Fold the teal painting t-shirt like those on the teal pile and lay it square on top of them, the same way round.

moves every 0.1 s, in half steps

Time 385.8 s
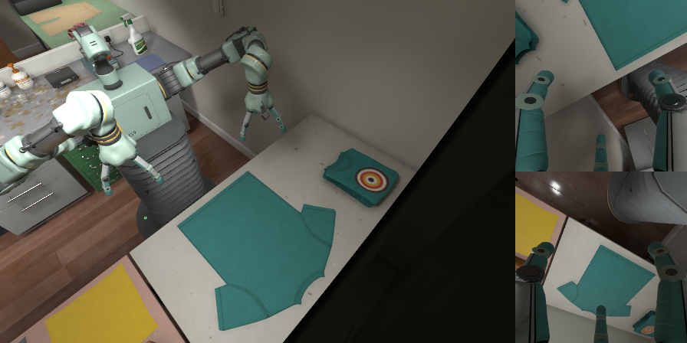C552 R402646367500600500573500569142t500418647i571541647m429541647e340612346 L493658426500600500427500431142t500582647i571459647m429459647e484616494

R498498501 L498498501
B503501500
B512505500
L498498501 B524509500
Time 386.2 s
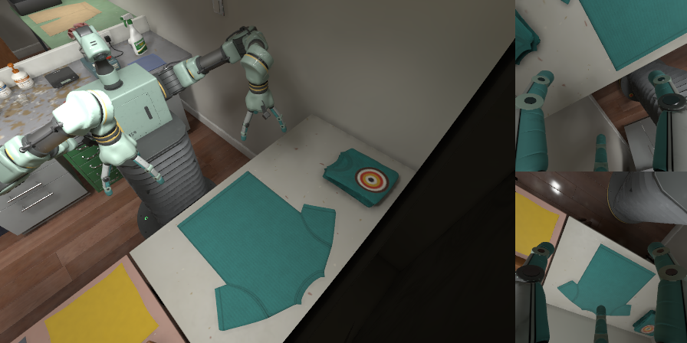C552 R404645366500600500573500569142t500418647i571541647m429541647e342611345 L495657426500600500427500431142t500582647i571459647m429459647e485616493

B536514500
B544516500
B549519500
B549519500
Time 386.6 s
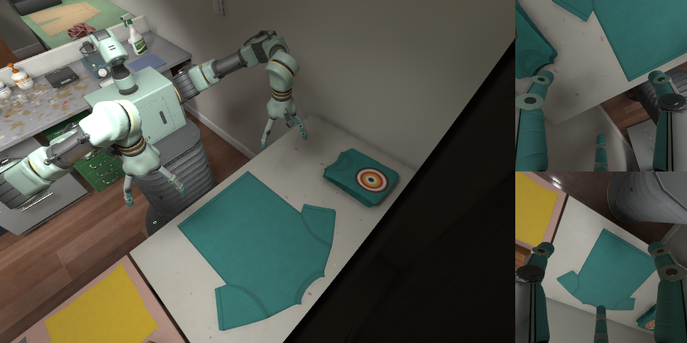C552 R423646356499600500573500569142t500418647i571541647m429541647e357612337 L514659416499600501427500431142t500582647i571459647m429459647e501616485

B546518500
B540515500
B531511501
B519507500
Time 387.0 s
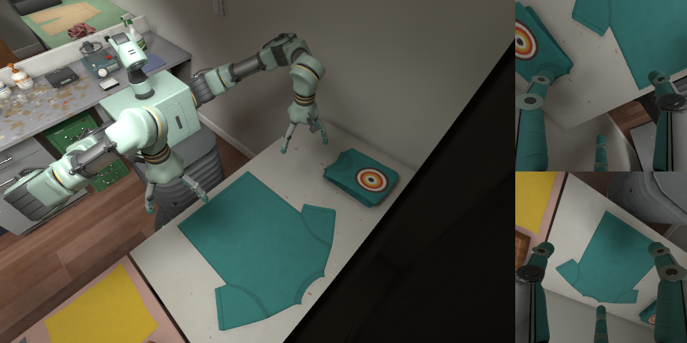C552 R437646350499600500573500569142t500418647i571541647m429541647e373611330 L528658410499600500427500431142t500582647i571459647m429459647e517616479

hold
hold
hold
hold
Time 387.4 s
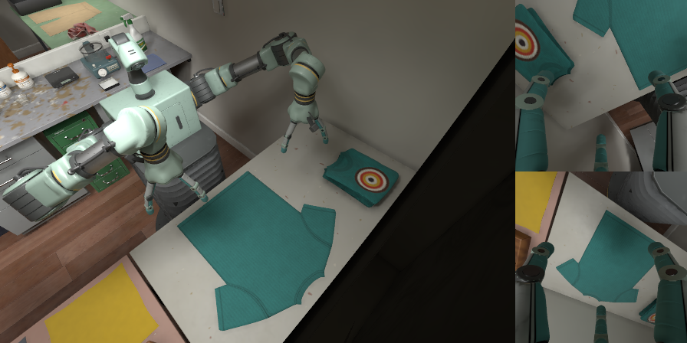C552 R436645350500600500573500569142t500418647i571541647m429541647e374611329 L527657410500600500427500432142t500582647i571459647m429459647e518616478

hold
hold
hold
hold
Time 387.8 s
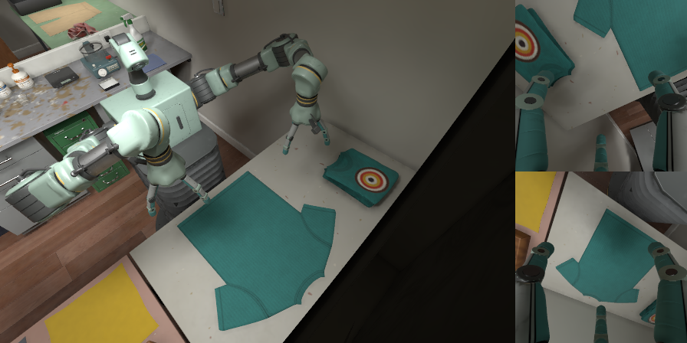C552 R437646349500600500573500569142t500418647i571541647m429541647e375612329 L528658409500600500427500431142t500582647i571459647m429459647e519616477

hold
R497500503t500507500i494497500m506497500 L498498501t500493500i494504500m506504500
R502502506500498500500t500512500i490494500m510494500 L501500498500498500500t500488500i489506500m511506500
R505506511500496500500t500511500i490494500m510494500 L502502493500496500500t500489500i490506500m510506500
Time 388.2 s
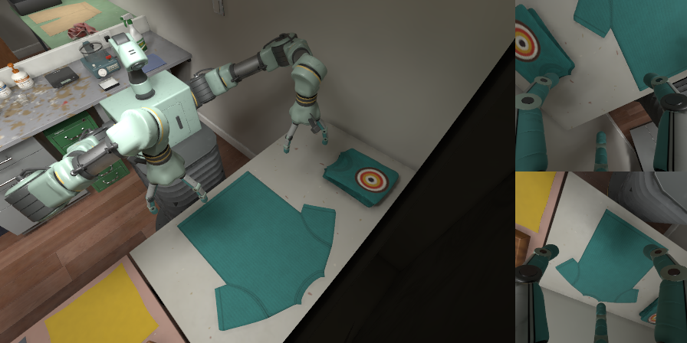C552 R437646350500600500572500569130t500427647i563536647m437536647e375612329 L528658409500600500428500431130t500573647i563464647m437464647e519616477

R508510516499494498500t500509499i491495499m509495499 L504504491500494500500t500491500i491505500m509505500
R510514524501492498500t500506500i491495500m509495500 L505504486500492500500t500494500i490506500m510506500
R512518530501492496500t500505500i490495500m510495500 L508506483500492500500t500495500i490506500m510506500
R516520537501488496500t500505500i490494500m510494500 L509508481499490498500t500495500i491505500m509505500
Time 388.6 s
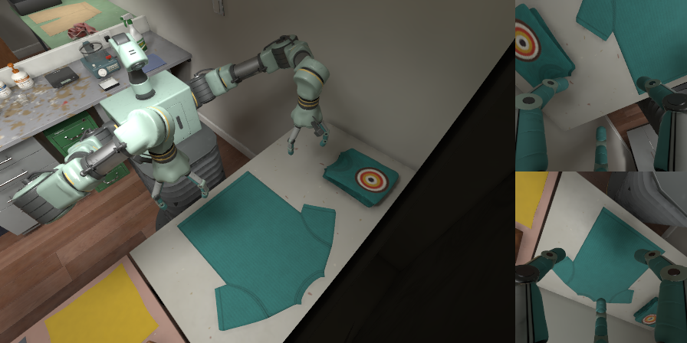C552 R440649354501600500569499572108t500435647i552530647m448530647e378614328 L530659407500600500431500428107t500565647i552470647m448470647e519617475

R519526541501488496500t500507500i490494500m510494500 L513512478499488498500t500493500i490506500m510505500
R522528546501484496500t500508500i490494500m510494500 L514514476499484498500t500492500i490506500m510506500
R525534549503484495500t500508500i490494500m510494500 L516516473499482498500t500492500i490506500m510506500
R529536554502482493500t500508500i490494500m510494500 L517518471499480498500t500492500i490506500m510506500
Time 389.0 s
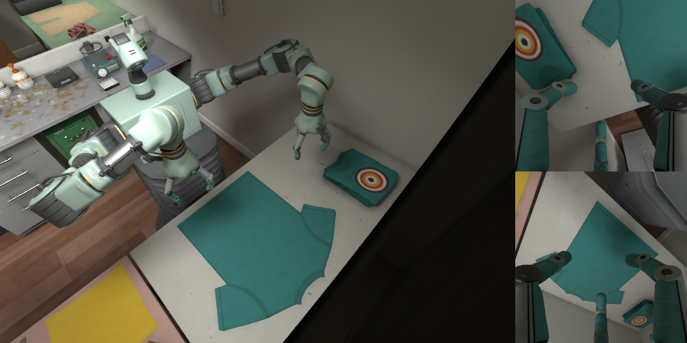C552 R444654362504600501562497578083t500445647i540523647m460523647e383618328 L533662403500600500438500422084t500556647i541477647m459477647e519618471

R529540556502480493500t500508500i490494500m510494500 L517520469499480498500t500491500i490506500m510506500
R530542560502478491500t500509500i489494500m511494500 L518522466501478498500t500491500i489506500m511506500
R531544562502478493500t500511500i489494500m511494500 L518526466501478498500t500490500i489506500m511506500
R533546564502476491500t500512500i495497500m505497500 L518528464499476498500t500488500i495503500m505503500
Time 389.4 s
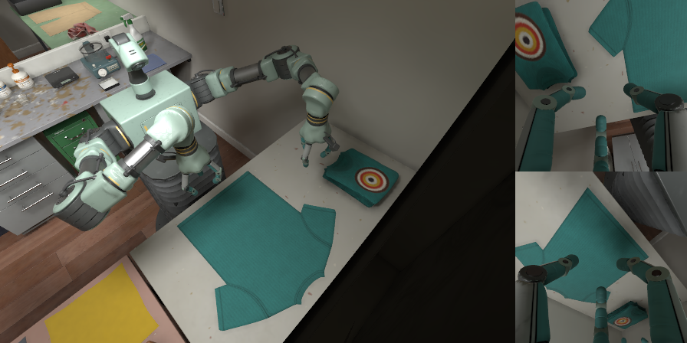C552 R450662372507600503552494585057t500456647i528517647m472517647e392624329 L536667397501600501448502415057t500544647i528484647m472483647e519621464

R533548564502476491500t500512500i495497500m505497500 L518530464499476498500t500488500i495503500m505503500
R535550563502474491500t500512500 L518532464499474498500t500487500
R533550564502474491500t500504499i493496498m507496498 L518534464499474498500t500496499i492504498m508505498
R535552561502474491500t500512495i482490492m518490492 L516536465499474498500t500488495i482510492m518510492
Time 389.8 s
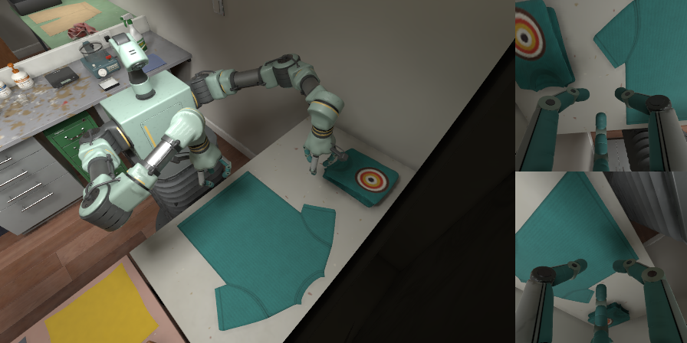C552 R456671383512599505538491592041t500468646i523513646m477513646e401630331 L540673390502600501462502408040t500532647i523487646m477487646e518624458

R533552562502474491500t500503499i497498499m503498499 L516536467499472498500t500497500i501500500m499500500
R532552560502472491500t500510498i492495497m508495497 L514538467499472498500
R532550558502472491500t500498503i510506504m490506504 L515540469499472498500
R531550554504472491500 L511542470499474498500
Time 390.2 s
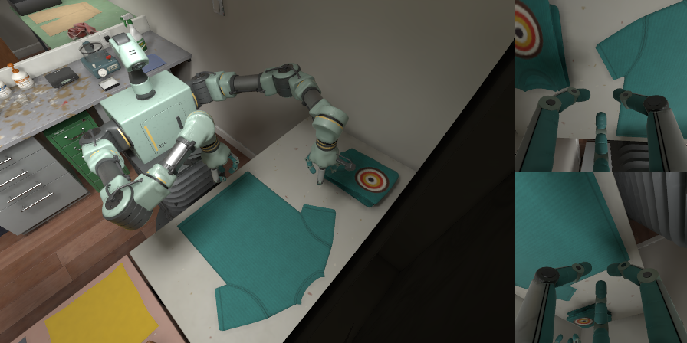C552 R462680393515598508522488597030t500474645i519511645m481511645e410638335 L543680385502600502477502403040t500529647i524486646m476486646e518629451

R530550552504474491500i509505503m491505503 L511542472499474498500
R527550549502474491500 L510542475501474498500
R527548547502474491500t500499500 L508542477501474498500
R526544543502476491500 L507542478499474498500
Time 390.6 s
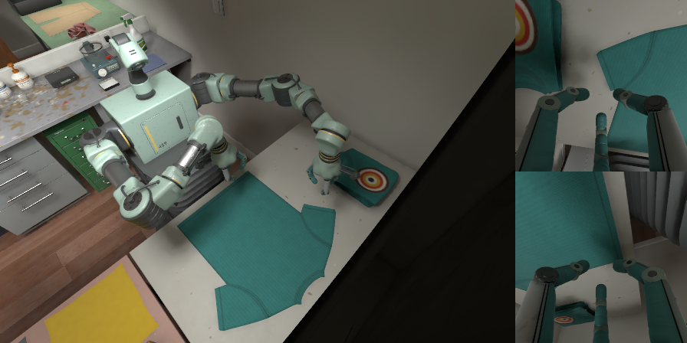C552 R468689401518597513506486599041t500471647i525514647m475514647e416645339 L545688380503600503493503400042t500529647i525486647m475486647e517634445

R525544539502476491500 L505542480499476498500
R521540534502478491500 L504540482499478498500
R519538532502478493500 L502538485499480498500
R516536529502480493500 L501534487499480498500
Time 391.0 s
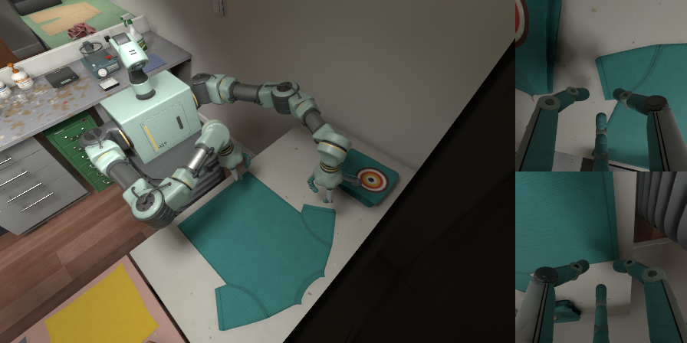C552 R472696407521597516492485599041t500471647i525514647m475514647e420651341 L547695377503600503506503400042t500529647i525486647m475486647e516639441

R515532527502482493500 L501534487499480498500
R512530524500484494500 L499532490499482498500
R511526520500484494500 L497530490499484498500
R510522516501486496500 L498524494499488498500
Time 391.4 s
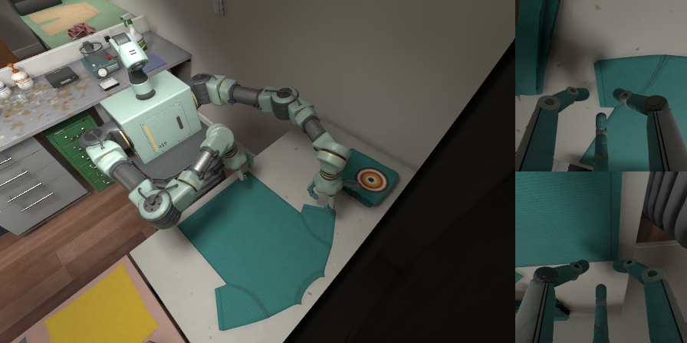C552 R475702411522596519482485597041t500471647i525514647m475514647e422655344 L547701375504600503517502401042t500529647i525486647m475486647e515643438

R508518514501488496500 L498520494499490498500
R507514511501492498500 L497516497500490500500
R504512509501492498500 L497514497500492500500
R502508506 L498508499
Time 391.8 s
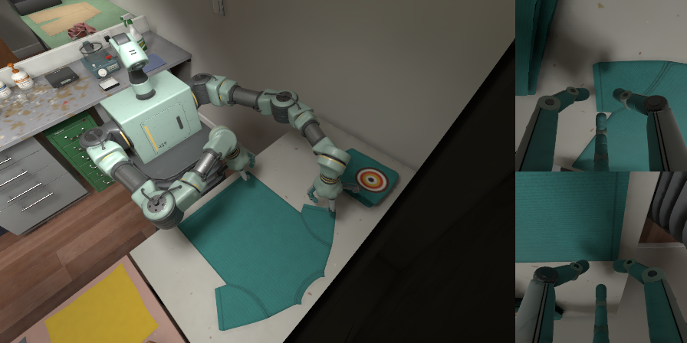C552 R476705413522595521476484596041t500471647i525514647m475514647e423658345 L548704374504600503522502402042t500529647i525486647m475486647e514645436

R499504504499496498500 L496504499
L496500501501498498500
hold
hold
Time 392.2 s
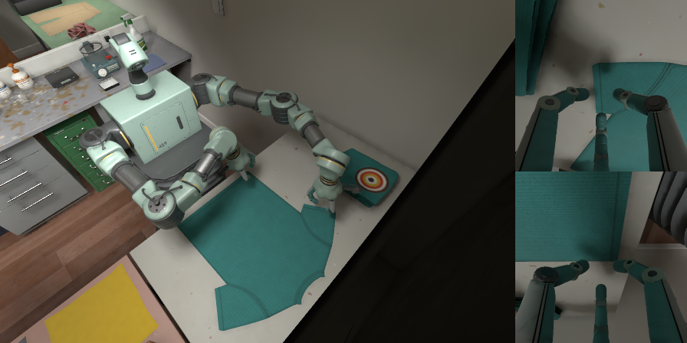C552 R477705414523595521475485596041t500471647i525514647m475514647e423659345 L548705374504600504523503403042t500529647i525486647m475486647e514646436

L496496501500500500500
hold
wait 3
L495496503
R494496502 L493494504
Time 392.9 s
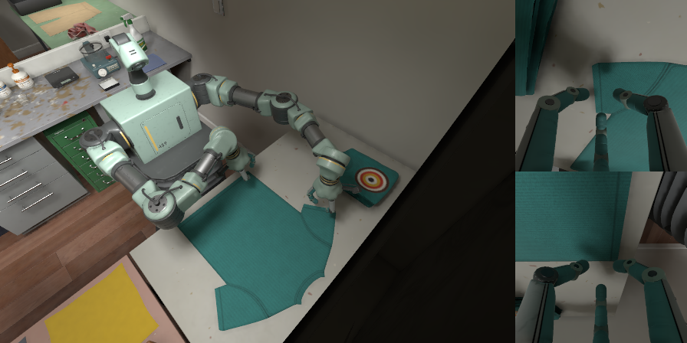C552 R477705414523595521475485596041t500471647i525514647m475514647e423659345 L548705374504600504523503403042t500529647i525486647m475486647e514646436

L493494504
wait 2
R498496499
hold
R498498501
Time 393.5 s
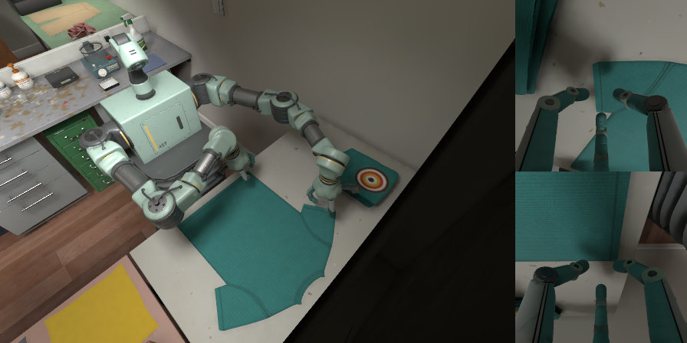C552 R476705414523595521475485596041t500471647i525514647m475514647e423658345 L547705374504600504523503403042t500529647i525486647m475486647e514646436

R499500502 L496498501
R502502506 L501502502
R506506509 L505508503
R511512512 L507512502
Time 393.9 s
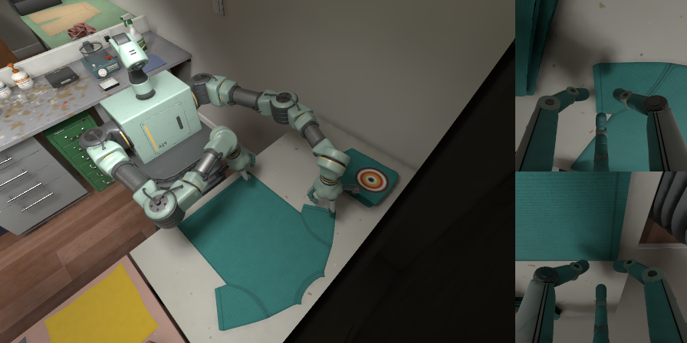C552 R477706415523595521475485596041t500471647i525514647m475514647e424659346 L548706374504600504523503403042t500529647i525486647m475486647e514646436

R514518515 L509516504
R517520518 L511520503
R515522519 L513524503
R515524519 L511526501501500498500
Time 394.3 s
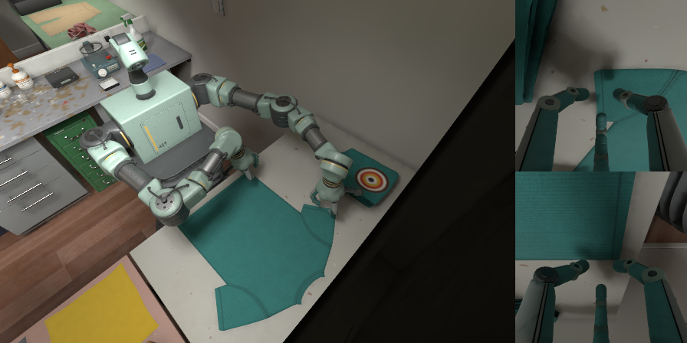C552 R480710417523595521475485596041t500471647i525514647m475514647e426661349 L551710375504600504523503403042t500529647i525486647m475486647e514648435

R512526515 L509528502
R512526513 L507528502
R508526508 L505526503
R504522507 L502524501
